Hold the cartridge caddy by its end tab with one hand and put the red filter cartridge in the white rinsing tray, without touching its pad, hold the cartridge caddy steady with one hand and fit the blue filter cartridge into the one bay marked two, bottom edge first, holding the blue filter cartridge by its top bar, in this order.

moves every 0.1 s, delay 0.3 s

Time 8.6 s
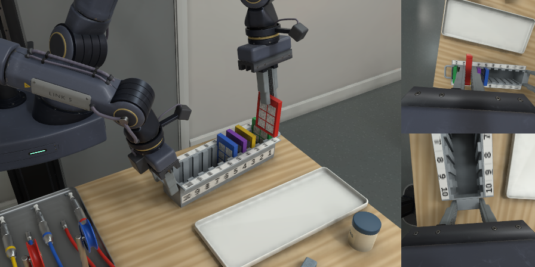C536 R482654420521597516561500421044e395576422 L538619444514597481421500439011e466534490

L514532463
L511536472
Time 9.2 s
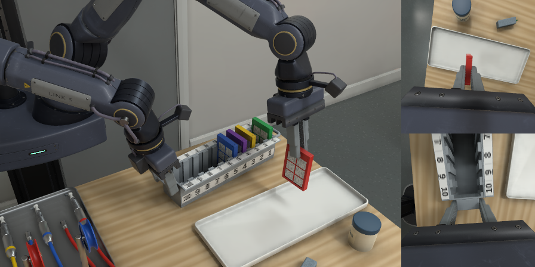C536 R482654420521597516561500421044e395575422 L550634416514597481421500439011e480549469

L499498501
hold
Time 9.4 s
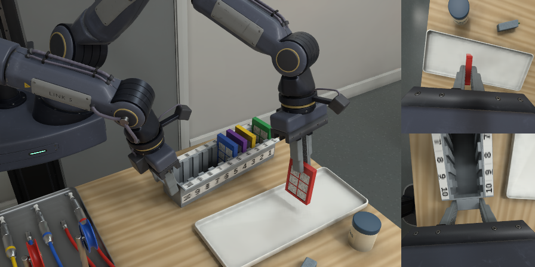C536 R482654420521597516561500421044e395575422 L551639413514597481421500439011e482552466

L499500501
L499506502
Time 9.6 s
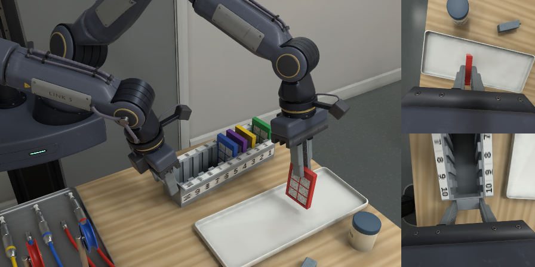C536 R482654420521597516561500421044e395575422 L551640413515597481421500439011e482553466

L499512502
L499512502
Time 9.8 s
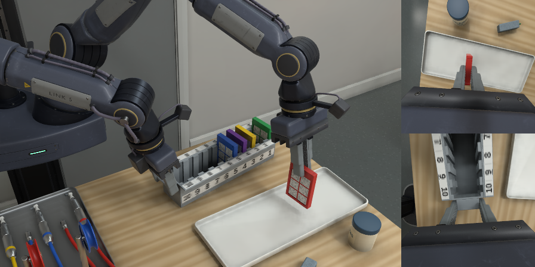C536 R482654420521597516561500421044e395575422 L551640412515597481421500439011e482553466

L499509501
L498506501
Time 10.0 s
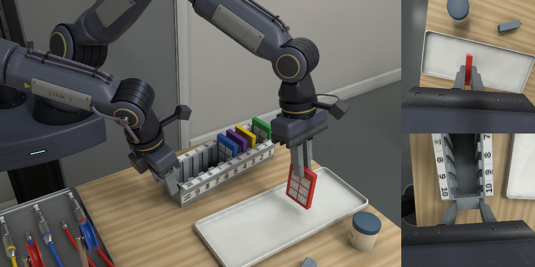C536 R482654420521597516561500421044e395575422 L551641413515597481421500439011e483553465

L498505501500500500510
L499502501500500500508
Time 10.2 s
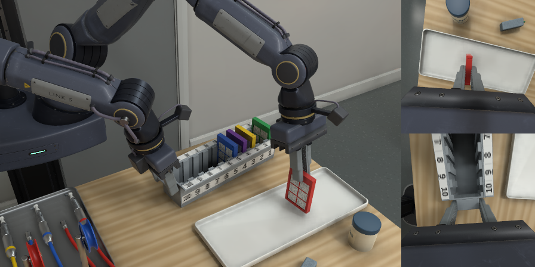C536 R482654420521597516561500421044e395575422 L551644413515597481421500439011e483554465

hold
hold
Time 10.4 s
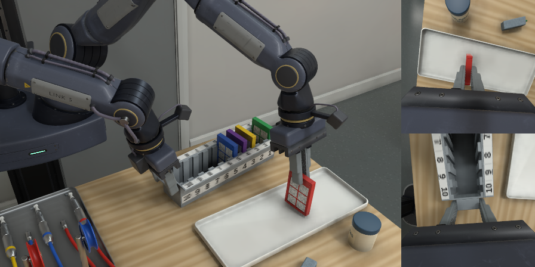C536 R482654420521597516561500421044e395575422 L551646413515597481421500439011e484555465

hold
hold
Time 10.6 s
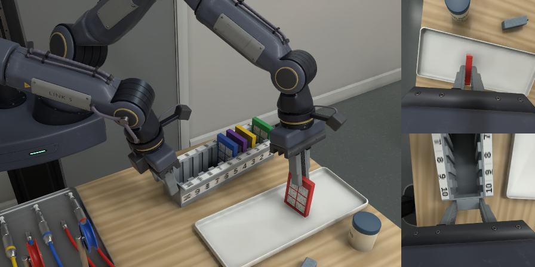C536 R482654420521597516561500421044e395575422 L551646413514597481421500439015e484555465

hold
hold
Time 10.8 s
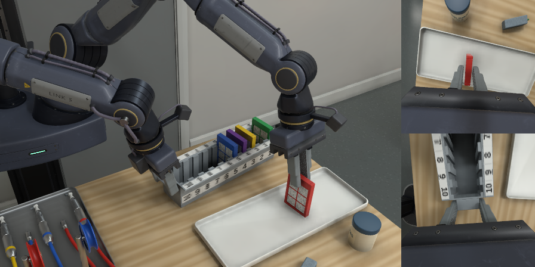C536 R482654420521597516561500421044e395575422 L551647413514597481421500439019e484555465

L497490502
L495480504
L491472508
L486470513
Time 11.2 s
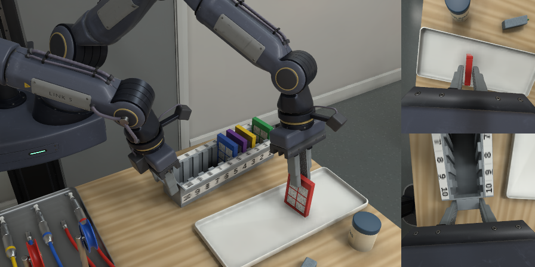C536 R482654420521597516561500421044e395575422 L551646413514597481421500439019e484555465

L477476521
L468485528
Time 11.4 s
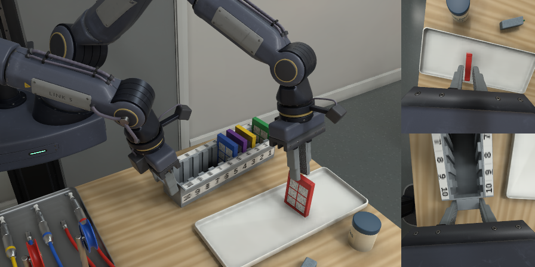C536 R482654420521597516561500421044e395575422 L550641414515597481421500439019e483553466

L463491532
L462495533
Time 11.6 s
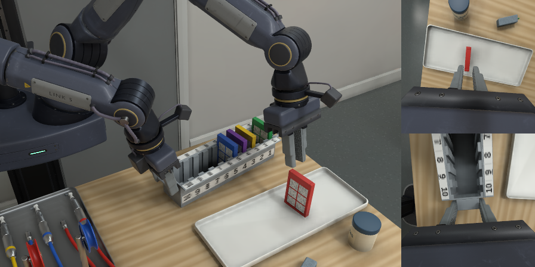C536 R482654420521597516561500421044e395575422 L547635417515597481421500439019e480548469

L463497532500500500500
L463498531
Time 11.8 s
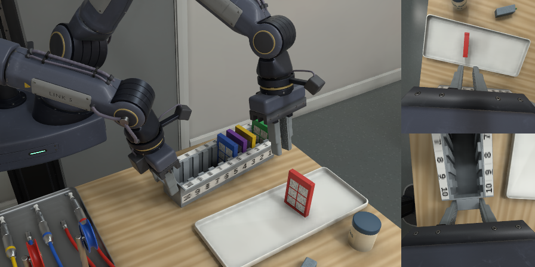C536 R482654420521597516561500421044e395575422 L540633424515597481421500439019e475542475

L465503530
L469507527
